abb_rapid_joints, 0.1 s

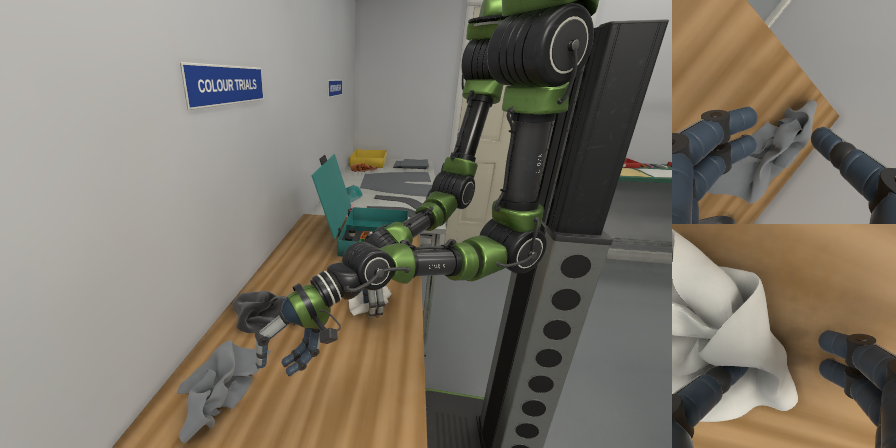R joints -57 13 71 -34 -104 -61, 362 99 885, 0 0 -100, -43 90 0, 51, tips 0 -34 146, 12 33 147, -12 33 146. L joints 34 -11 110 -10 -28 -166, 482 500 1032, 43 30 -85, 64 56 53, 39, tips 0 29 145, 12 -28 147, -12 -28 147. Torso joints 799. Base. Camera 276 944 1494, 20 -90 -38, -98 -21 0
T_ROB_R: MoveAbsJ [-56.8,12.9,70.9,-34.4,-104.3,-60.9], vmax, fine, tool0;
T_ROB_R: g_MoveTo 50.5;
T_ROB_R: Set_thumb [0.0,-34.2,145.6];
T_ROB_R: Set_index [11.5,33.4,146.6];
T_ROB_R: Set_middle [-11.5,33.4,146.5];
T_ROB_L: MoveAbsJ [33.5,-10.9,110.5,-10.4,-28.1,-166.0], vmax, fine, tool0;
T_ROB_L: g_MoveTo 39.4;
T_ROB_L: Set_thumb [0.0,28.9,145.3];
T_ROB_L: Set_index [11.5,-27.7,146.7];
T_ROB_L: Set_middle [-11.5,-27.5,146.8];
Set_torso [798.6];
Set_base [0.0,0.0,0.0];

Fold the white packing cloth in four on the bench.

T_ROB_R: MoveAbsJ [-56.6,10.5,79.5,-35.7,-108.5,-64.8], vmax, fine, tool0;
T_ROB_R: g_MoveTo 76.9;
T_ROB_R: Set_thumb [0.0,-51.0,145.6];
T_ROB_R: Set_index [11.5,49.5,146.5];
T_ROB_R: Set_middle [-11.5,49.6,146.5];
T_ROB_L: MoveAbsJ [33.5,-11.0,110.5,-10.4,-28.1,-166.0], vmax, fine, tool0;
T_ROB_L: g_MoveTo 39.3;
T_ROB_L: Set_thumb [0.0,29.1,145.7];
T_ROB_L: Set_index [11.5,-28.0,147.0];
T_ROB_L: Set_middle [-11.5,-27.8,146.8];
Set_base [-0.1,0.2,0.0];
